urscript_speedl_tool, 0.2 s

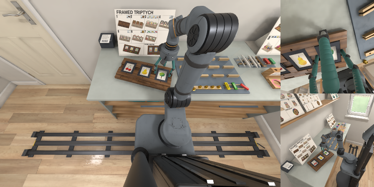R 169 539 472, 0 100 -1, 98 1 22, 105. Base. Camera 564, 0 89 47, 100 0 0

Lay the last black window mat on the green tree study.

speedl(in_tool([0.000, 0.000, 0.000, 0.00, -0.02, -0.01]), a=5)
rq_move(52)
set_base([0.000, 0.000, 0.00])
